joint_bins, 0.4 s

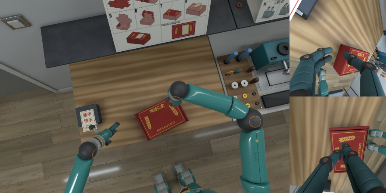R joints 116 52 -81 74 -77 93 46, 586 -155 187, -1 0 -100, -100 -1 1, 0, tips 0 16 142, 12 19 157, -12 19 157. L joints 87 69 -55 94 -79 65 -29, 589 165 149, 23 -49 -84, 27 -79 54, 26, tips 0 22 145, 12 -21 146, -12 -22 146. Torso joints 425. Base. Camera 496 38 1193, 16 -8 -98, -43 -90 0

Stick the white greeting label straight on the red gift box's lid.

128 127 128 126 128 128 127 0 128 128 128 128 128 128 128 128 128 93 162 143 150 132 79 149 61 128 128 128 128 127 128 128 128 127 128 128 128 128
